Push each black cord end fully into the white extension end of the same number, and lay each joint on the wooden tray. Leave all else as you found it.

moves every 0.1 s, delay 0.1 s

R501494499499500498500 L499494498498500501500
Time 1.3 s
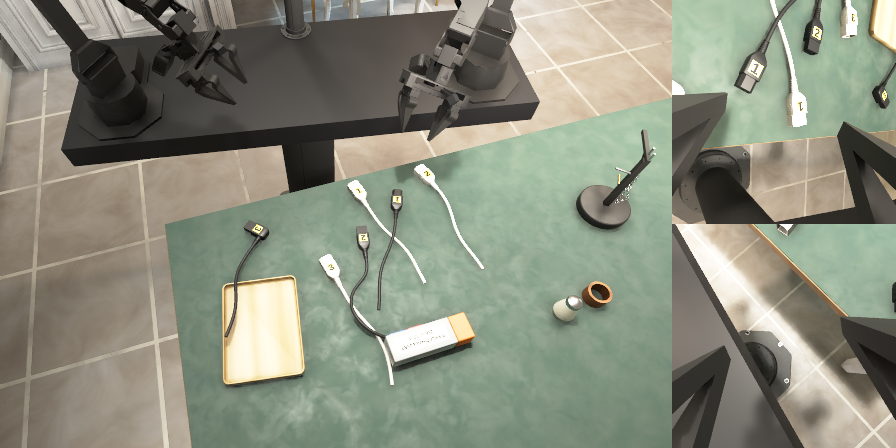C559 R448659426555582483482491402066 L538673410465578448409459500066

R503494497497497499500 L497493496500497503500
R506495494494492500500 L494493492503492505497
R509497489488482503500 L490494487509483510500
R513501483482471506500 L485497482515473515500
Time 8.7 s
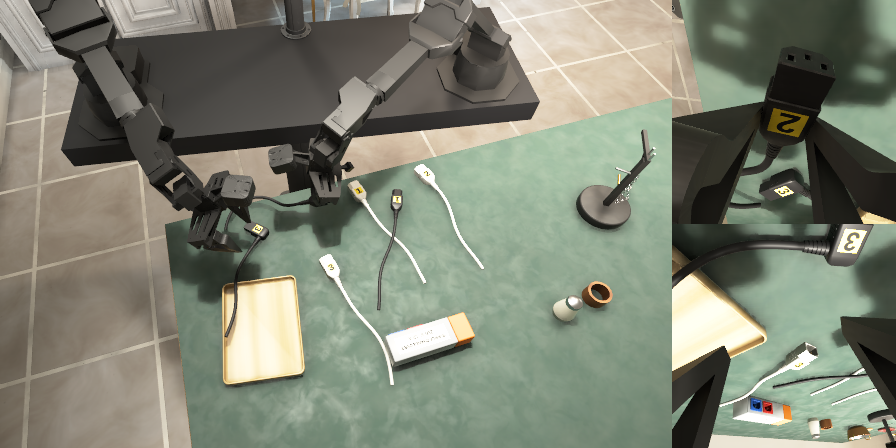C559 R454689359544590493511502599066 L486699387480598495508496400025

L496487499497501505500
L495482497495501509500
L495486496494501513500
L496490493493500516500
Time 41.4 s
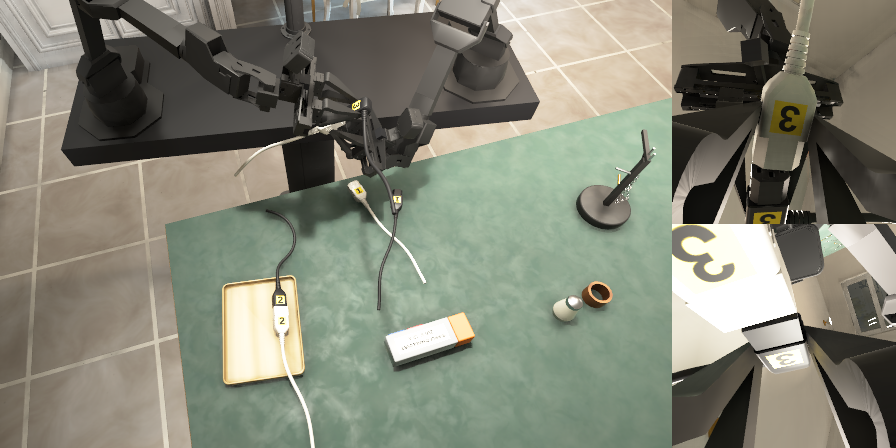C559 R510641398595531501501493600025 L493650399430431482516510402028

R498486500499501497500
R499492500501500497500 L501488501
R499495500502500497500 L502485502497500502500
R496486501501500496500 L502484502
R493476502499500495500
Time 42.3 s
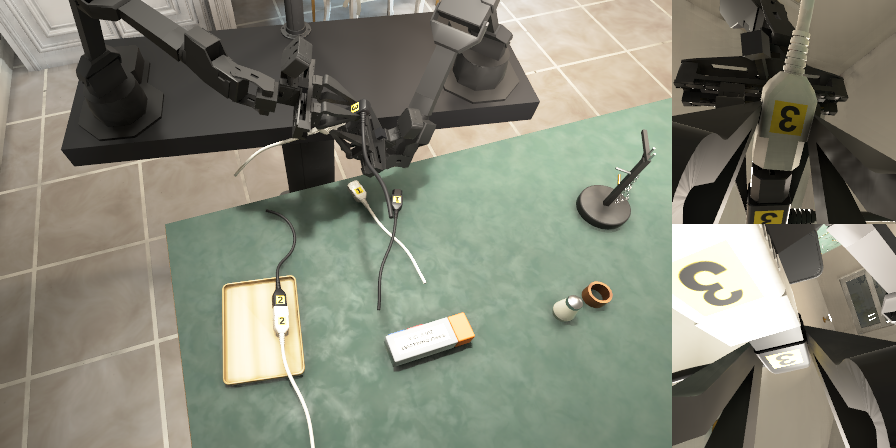C559 R509643398595530502501491600025 L493650399430431482516510402028

R494488491500500498500
R492480489498501498500 L504480502
R490474489494501499500 L504480502
R490473491491500501500 L505479502
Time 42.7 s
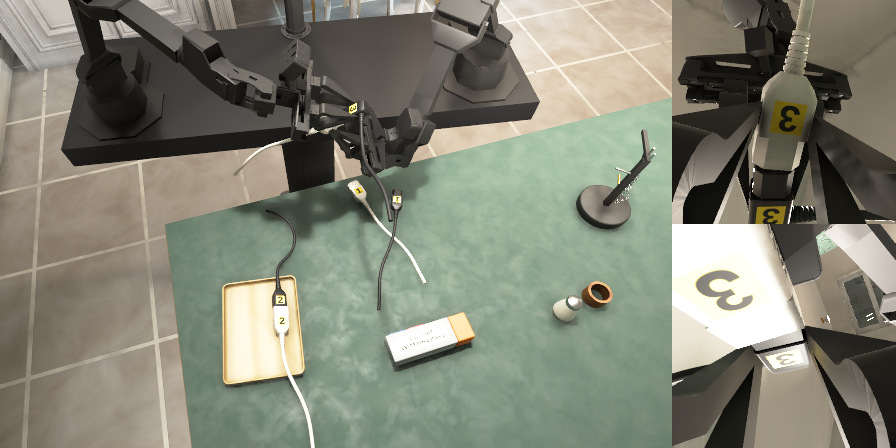C559 R508643398595530504500489599025 L493650399430431482515510402028

R492486493491497506500 L506479501
R494500495493495509500 L507478500
R496503496496495508500 L508478499
hold
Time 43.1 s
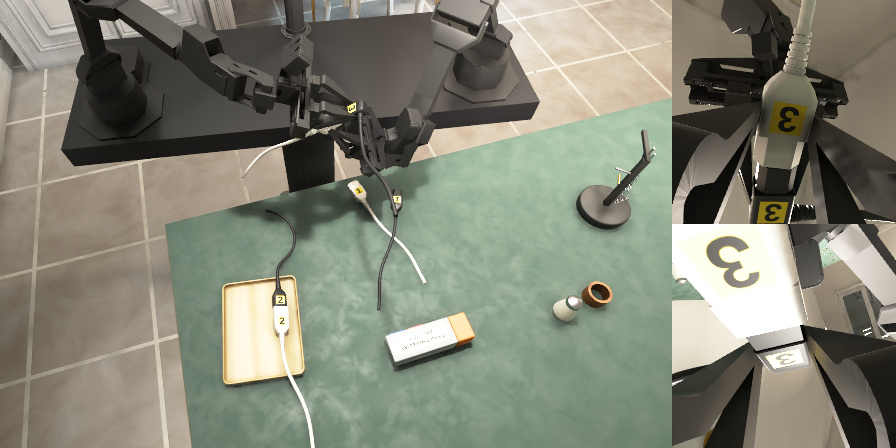C559 R507643398593537505497494600025 L493651400430431482515510402027

R498504494
hold
hold
hold
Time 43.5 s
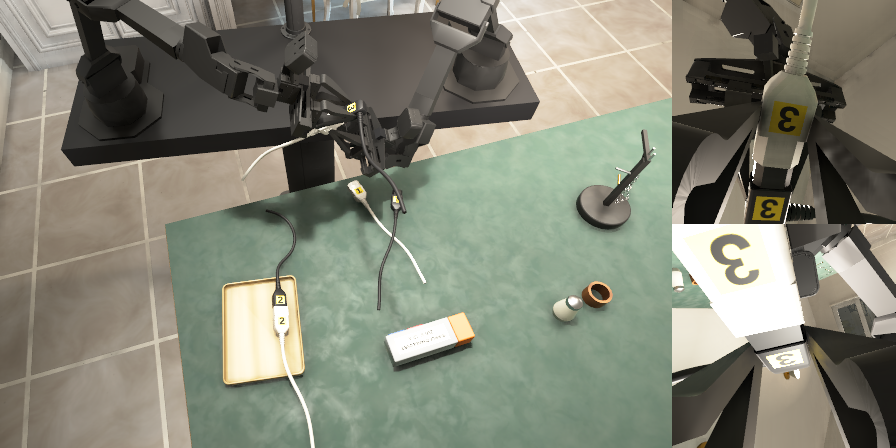C559 R507643398591540508494495600025 L493651400430431482515510402027

R498504496502499497500 L507476499
R496504498505498493500 L506476500
R493495499504498491500 L506474499495498505500
R491487501503499492500 L506472499
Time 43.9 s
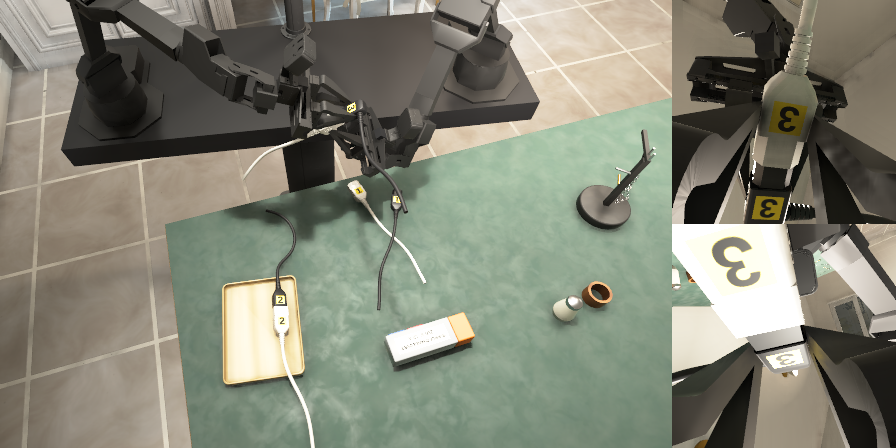C559 R507643398592537509492494600025 L493651399430431482515510402027

R491488500500500496500 L507470500
R491491500498501498500 L508468500494498506500
hold
R493491498
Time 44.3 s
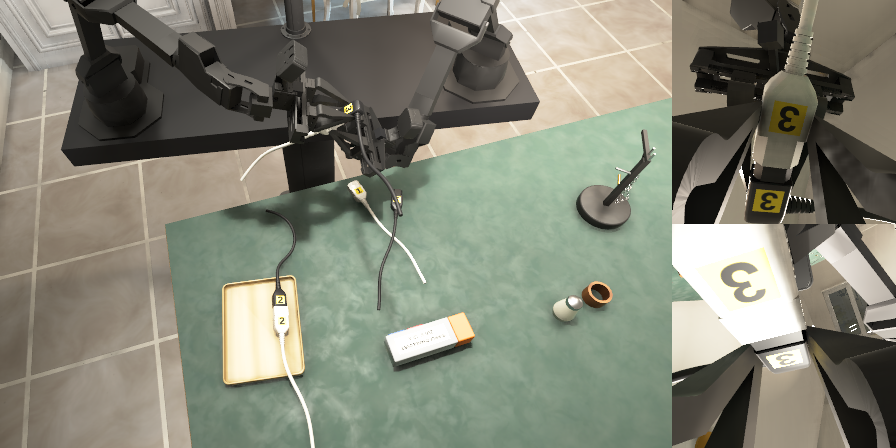C559 R506644399594532511491491599025 L493651400430431482515510402027

hold
hold
R493500496498501501500 L512466497
R493510494499501503500 L515463495494497507500
R491519491500501505500 L519456492492496509500
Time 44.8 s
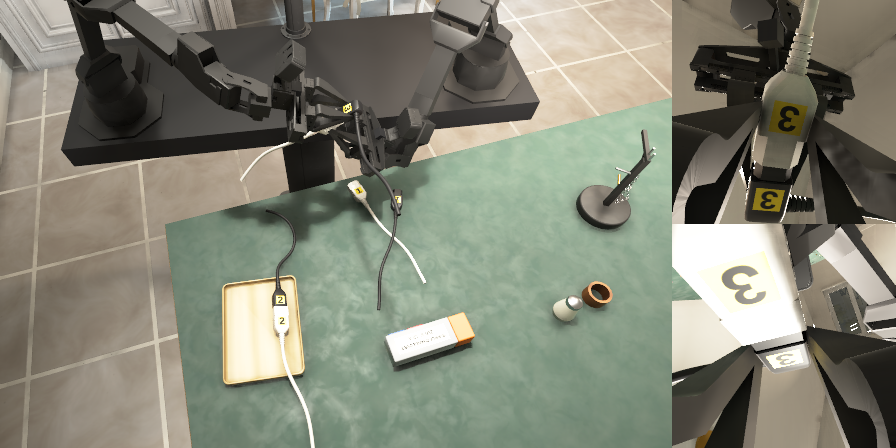C559 R506644399594532511492491599025 L493651400430431482515510402027

R491526489500501506500 L523450490491495510500
R491531487501501507500 L526445489490494511500
R490535486501501508500 L528442488490493512500
R490536486 L529441488489493512500
hold
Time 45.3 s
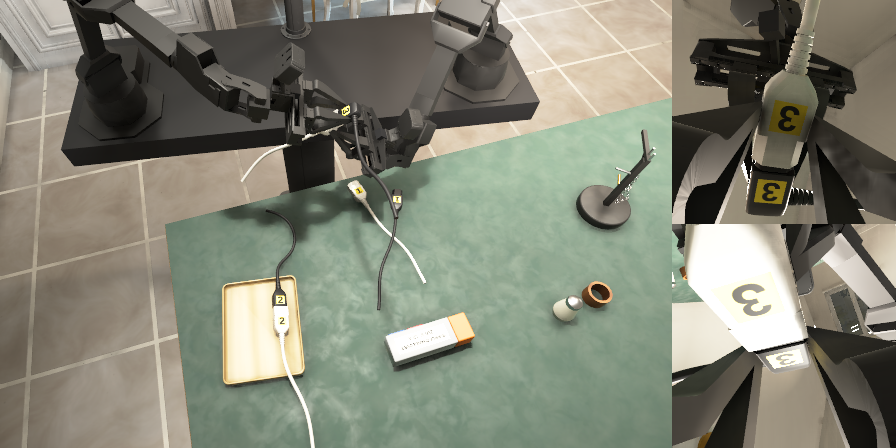C559 R505645398594533511492490599025 L493651399430431482515510402027

hold
R486550483502502511500 L534434485488491514500
R483562481503502513500 L538427483487490515500
R482565480503503514500 L539426483486490515500
hold
R484560481 L538426484
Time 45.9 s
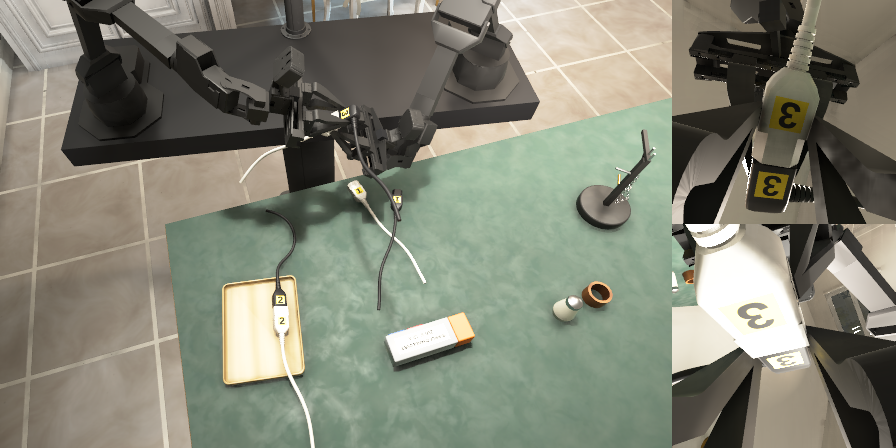C559 R504646398593534511492489599026 L494651399430431482515511402027

R486553482502502511500 L535429485
R492528488500501507500 L526444489489493512500
R497504494498501502500 L516459493492496508500
R498499496498500501500 L514463495493496508500
R498498496
L513464495
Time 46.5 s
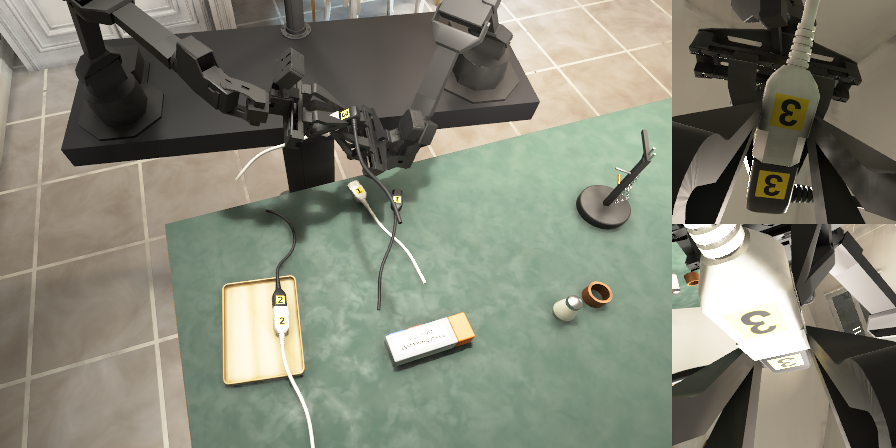C559 R504647398593534511493489599025 L494651399430431482514511402027

R498498496
hold
R498495497498500500500 L512467495494497507500
R499481501497500497500 L504480499497499503500
R500469505497500494500 L497492503499502501500
R500473504497500495500 L498489502498501501500
R499480502498501496500 L501484501497500502500
R499482502 L502482501
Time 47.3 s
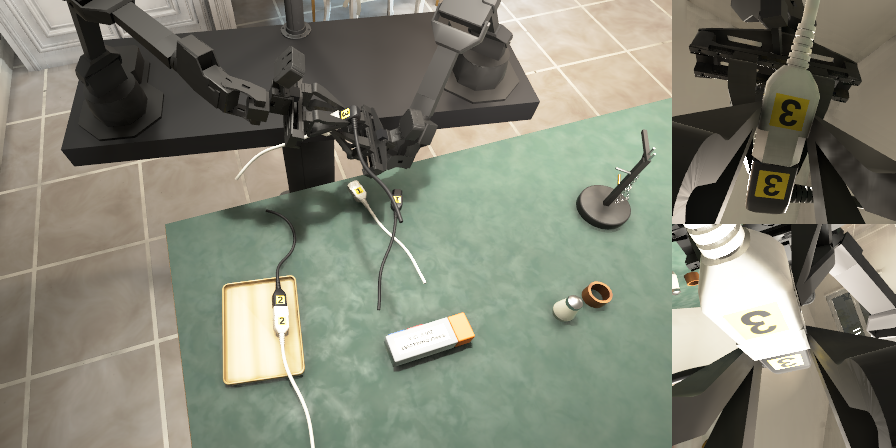C559 R504646398593535511492490599025 L494650399430431482514511402027

hold
R499482502498500497500
hold
hold
R499482501 L502482501497499503519
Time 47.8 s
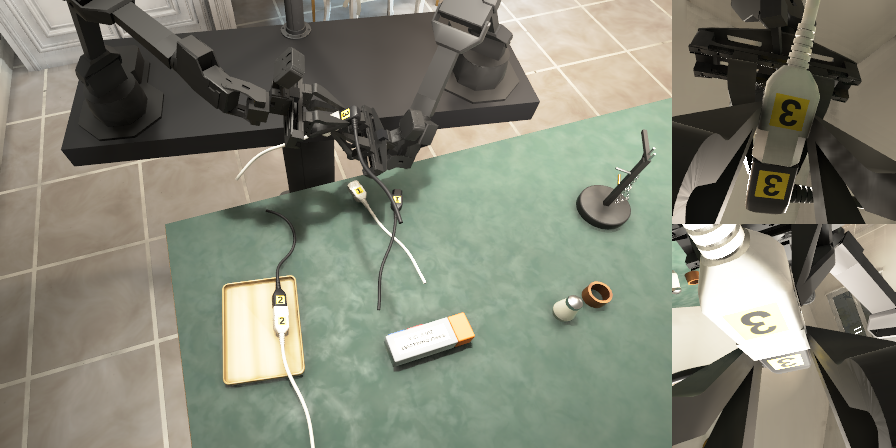C559 R504647398593534510493490599025 L494651399430431483514511402027

R499481501 L503483501
L505490501498499502500
L507498502499500501500
L512506504
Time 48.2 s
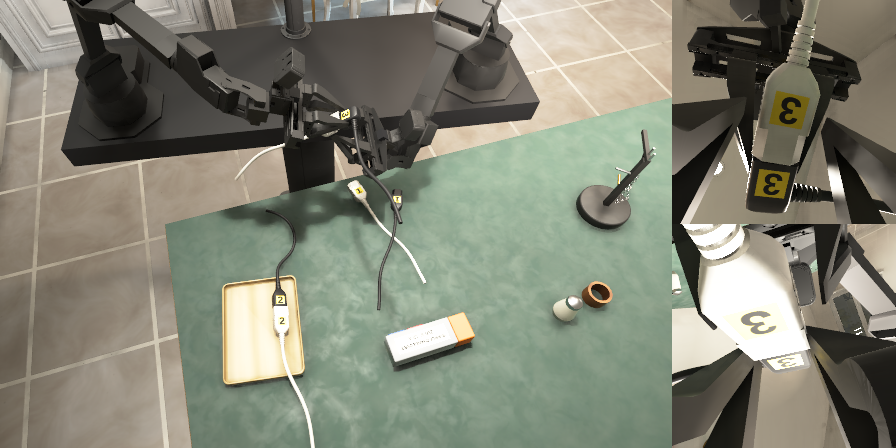C559 R504647398593535510493490599025 L494651399430431482514511402046

R499482499498501497500 L519511505500500500500
R496489494500501499500 L529510502502499497500
R492498486502503503500 L539504496506498492500
R484505472504505508500 L551501485514495483500
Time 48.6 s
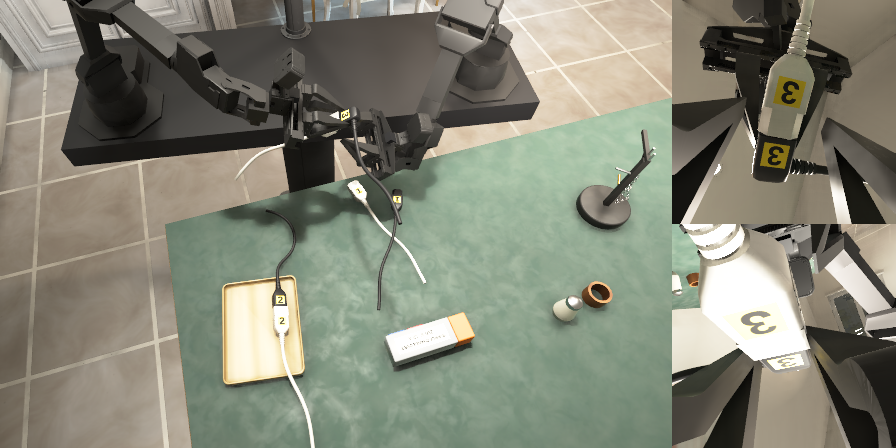C559 R504647397593535510493489599025 L500656399428433480514513402046

R476510458506507513500 L559496476521492474500
R470513446507510516500 L561497472527489467500
R466515439507513518500 L559503472530488462500
R464516436506516519500 L554505474531487460500
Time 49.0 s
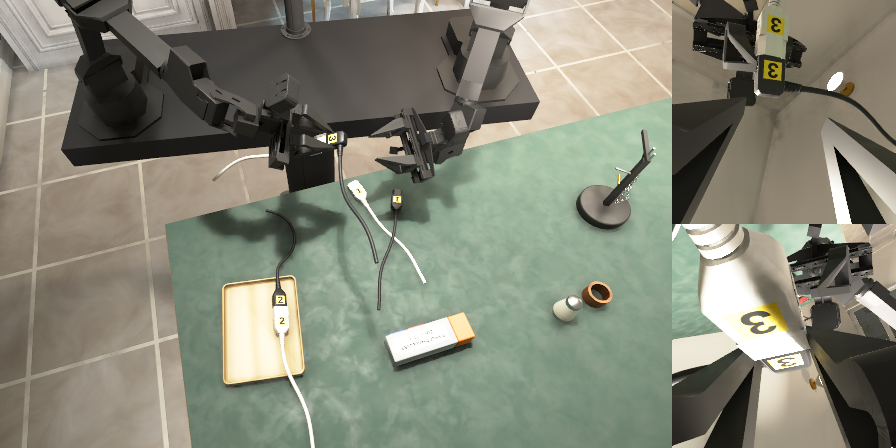C559 R497653386587549506504480598025 L516661392415465461528533410046

R463517436505519519500 L549505475530487460500
R463517437504521519500 L542505480529487461500
R464517438503523519500 L536506485526487462500
R464518437502525518500 L529502488521488466500
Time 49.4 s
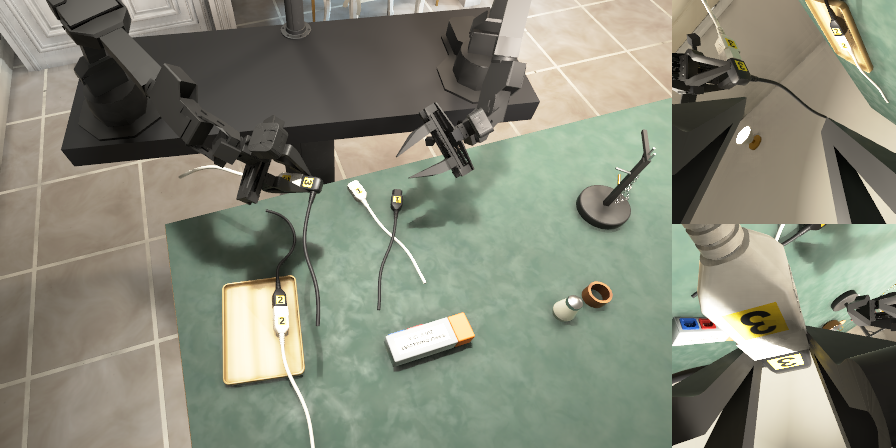C559 R485661367574567495529475593025 L529669385417521449554547431046

R465519437501527517500 L523500490517490469500
R464520437499530515500 L516504493515492473500
R463520437497531514500 L510509495515494475500
R464519438495533512500 L505508499514495476500
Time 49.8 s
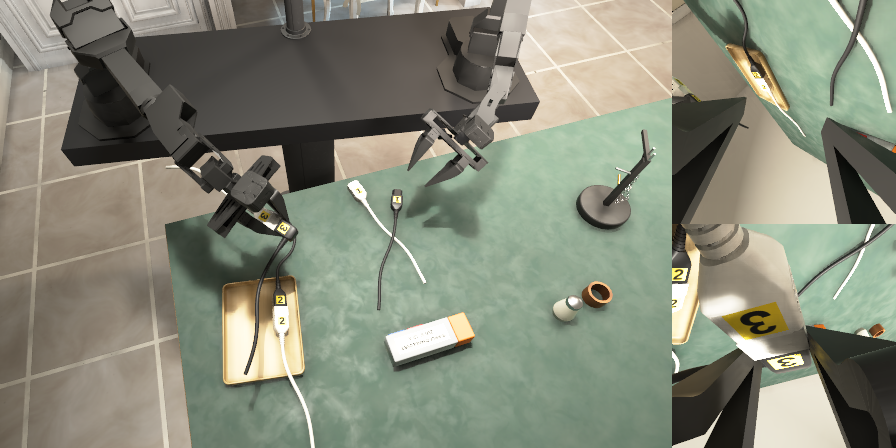C559 R474671349555580478560480578025 L537676384436560453576543451046

R465519438493534511500 L501508502516496475500
R465519438491535510500 L496513506519496472500
R465518438489535508500 L492519510523495469500
R466518442488534507500 L488523514525494465500
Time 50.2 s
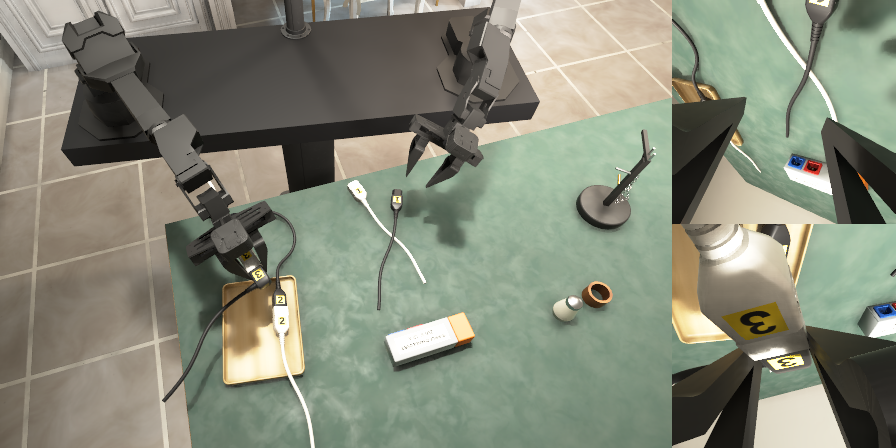C559 R463680331532585458586493550025 L537681386457584466589531466046

R468517447487531505500 L486526516526493465500
R475518457488524503500 L486528515522494470500
R482518467490516502500 L487529512516496477500
R490513478493509501500 L491526508509498486500
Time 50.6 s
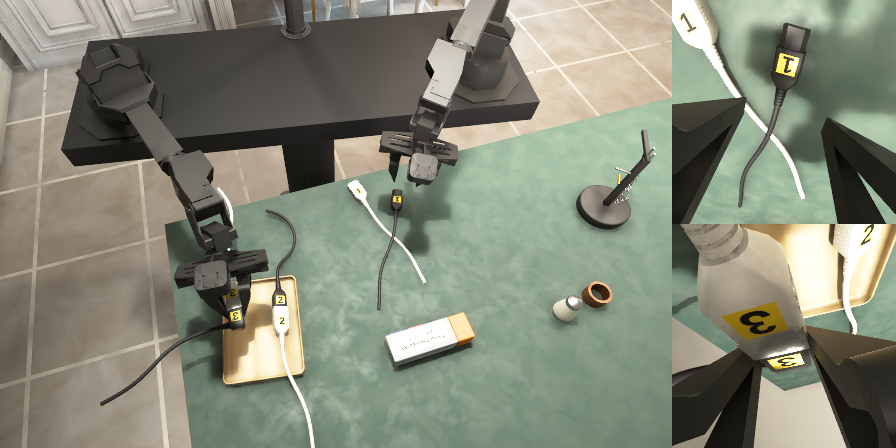C559 R453689316510581443598502520025 L534691392492599490598506479046

R496507485 L495522504504500493500
R500499490 L497513501
hold
R501489494 L498500498499500500500
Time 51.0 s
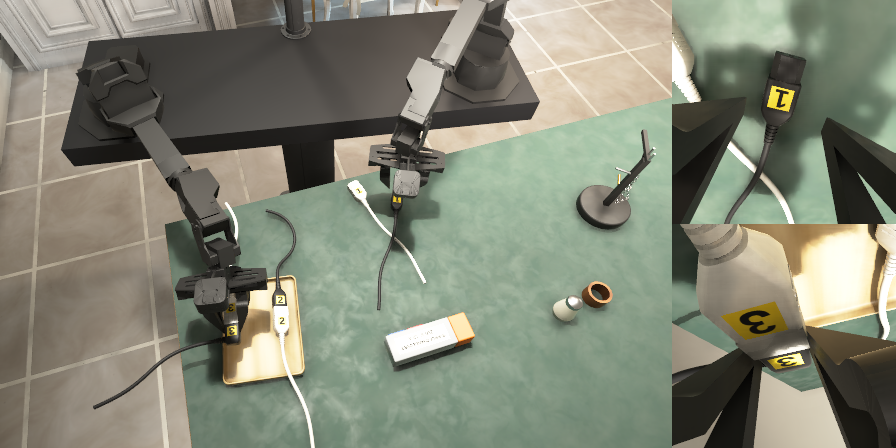C559 R451696313505580440599505515025 L532698394501600497598498480046

L498498498
hold
hold
R500494496 L497500496
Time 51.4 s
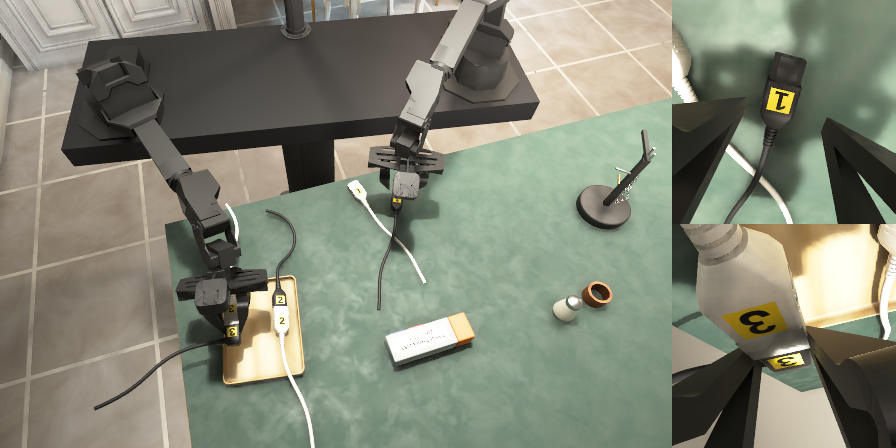C559 R451696313505580440599505515025 L532699394502600497598498480046

R499502496498501499500 L496505493498500501500
R498513497 L495512490497499502500
R497521498499501500500 L495517487
R497523498 L496519489
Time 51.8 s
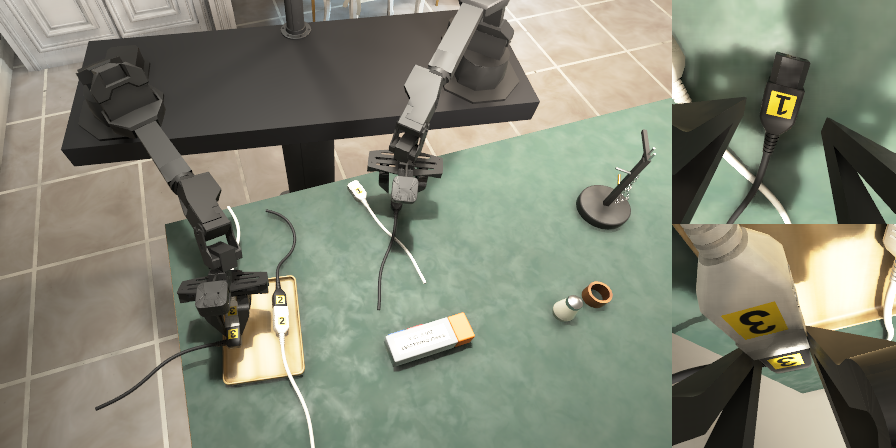C559 R451699312505579440599504514025 L532703393502600497598498480046

R497520498498501500500 L498519491
R498512497 L498513494
R499505497 L499508496
R500499497
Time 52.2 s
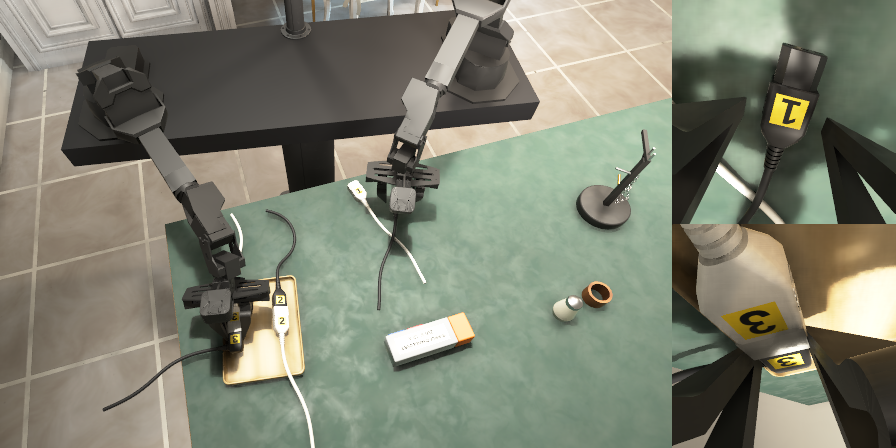C559 R451707313504579439599505513025 L531709391501600496598499481046

L500501498
hold
hold
R499499499500500500510 L500498498499500500460
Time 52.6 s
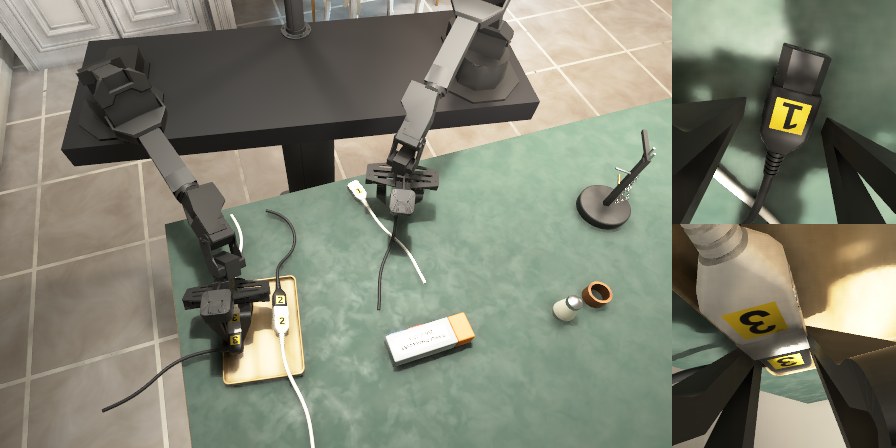C559 R451707312504579439599505513025 L531710391501600496598499481046

L500497498499500500460
L500497498499500500463
hold
hold
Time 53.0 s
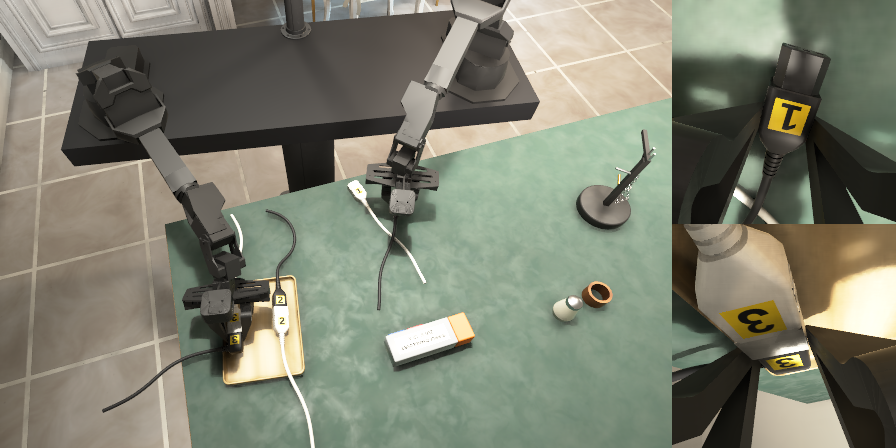C559 R451707312504579439599505514035 L531710391501600496598498481025

hold
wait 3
R501473495497500497500
R502455493495500496500
R502451492
